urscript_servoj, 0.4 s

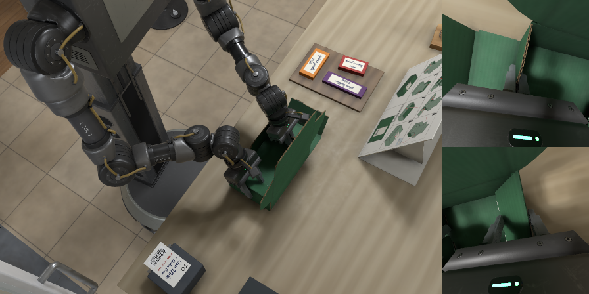R joints 11 11 -46 90 23 -74 35, 491 -142 56, 43 -8 -90, -19 -98 0, 52. L joints 17 1 -39 70 2 -61 28, 537 62 19, 42 -7 -91, -16 -99 0, 2. Torso joints 946. Base. Camera 712 -603 1265, -27 39 -88, 89 44 -8
servoj([0.1908, 0.1986, -0.8057, 1.5727, 0.4044, -1.2947, 0.6099]) # right
rq_move(134) # right
servoj([0.2912, 0.0201, -0.6785, 1.2261, 0.0317, -1.0640, 0.4973]) # left
rq_move(249) # left
set_torso([0.946])
set_base([0.000, 0.000, 0.0000])

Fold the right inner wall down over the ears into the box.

servoj([0.1737, 0.1773, -0.7610, 1.4936, 0.3649, -1.2181, 0.6096]) # right
rq_move(156) # right
servoj([0.2902, 0.0179, -0.6853, 1.1923, 0.0352, -1.0303, 0.4990]) # left
rq_move(254) # left
set_torso([0.945])
set_base([0.000, 0.000, 0.0001])
